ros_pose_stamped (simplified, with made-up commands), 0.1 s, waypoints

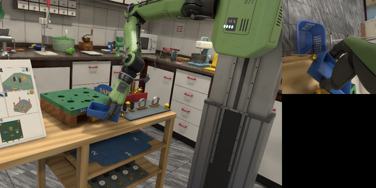R 252 -385 884, 3 -49 -87, 78 56 -29, 52, tips 15 14 125, 24 81 125, 6 81 125, -10 43 56. Base. Camera 843 248 1225, -74 -61 -28, -66 75 12
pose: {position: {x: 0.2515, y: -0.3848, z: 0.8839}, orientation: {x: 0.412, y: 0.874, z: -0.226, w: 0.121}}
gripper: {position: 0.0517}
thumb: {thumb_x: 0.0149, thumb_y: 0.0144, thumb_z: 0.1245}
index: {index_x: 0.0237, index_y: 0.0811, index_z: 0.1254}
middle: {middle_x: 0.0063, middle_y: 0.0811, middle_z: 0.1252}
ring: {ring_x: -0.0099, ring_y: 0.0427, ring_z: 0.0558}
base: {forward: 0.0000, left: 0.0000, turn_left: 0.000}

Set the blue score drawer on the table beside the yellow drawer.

pose: {position: {x: 0.2511, y: -0.3842, z: 0.8943}, orientation: {x: 0.415, y: 0.867, z: -0.242, w: 0.134}}
gripper: {position: 0.0371}
thumb: {thumb_x: 0.0179, thumb_y: 0.0520, thumb_z: 0.1135}
index: {index_x: 0.0219, index_y: 0.0604, index_z: 0.1216}
middle: {middle_x: 0.0055, middle_y: 0.0614, middle_z: 0.1194}
ring: {ring_x: -0.0098, ring_y: 0.0419, ring_z: 0.0563}
base: {forward: -0.0001, left: 0.0000, turn_left: 0.000}
